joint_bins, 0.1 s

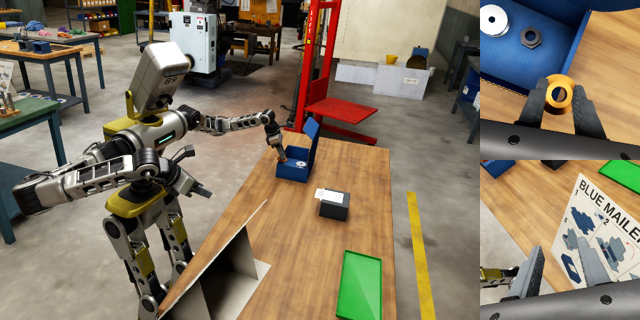R joints 122 77 -99 114 129 -62 -29, 417 -208 337, 32 70 -64, 91 -42 0, 40. L joints -12 60 32 109 57 -90 20, 391 522 126, 42 14 -90, 32 -95 0, 29. Torso joints 447. Base. Camera 894 -913 887, -40 79 -47, 88 48 4

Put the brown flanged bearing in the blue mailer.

128 128 128 128 128 128 128 92 128 128 128 128 128 128 128 0 128 128 128 132
